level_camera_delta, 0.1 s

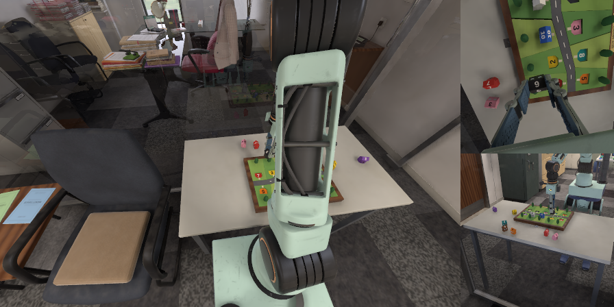R 183 562 482, 0 100 -4, 23 -4 -97, 33. Base. Camera 1412, 0 77 64, 100 0 0

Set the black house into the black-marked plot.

R543499478497544496491 B500500500
